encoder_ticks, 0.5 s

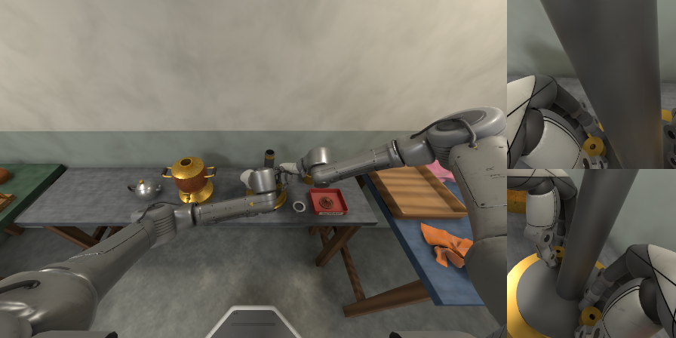R joints 79 50 -115 98 58 -6 52, 637 -115 53, -19 19 -96, 73 68 -1, 16, tips 16 34 134, 25 65 135, 7 68 135, -11 62 131. L joints 45 16 -68 93 8 -99 122, 637 -8 54, 18 -19 -97, -74 -67 0, 16, tips 16 -35 134, 25 -66 136, 6 -69 135, -11 -62 132. Torso joints 705. Base. Head 0 46. Camera 138 -1 685, 69 0 -72, 0 -100 0
2946,2612,734,3159,2712,1978,2640,16,16,34,134,25,65,135,7,68,135,-11,62,131,2564,2226,1272,3106,2135,926,3431,16,16,-35,134,25,-66,136,6,-69,135,-11,-62,132,705,0,0,2048,2048,2569

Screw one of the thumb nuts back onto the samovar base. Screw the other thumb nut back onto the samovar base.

2648,2616,1095,3273,2279,1466,3172,1,16,47,131,24,60,133,6,61,134,-11,62,131,2599,2401,1213,3200,2253,1301,3109,1,17,-48,130,23,-56,132,6,-64,133,-11,-61,132,704,0,0,2048,2048,2569
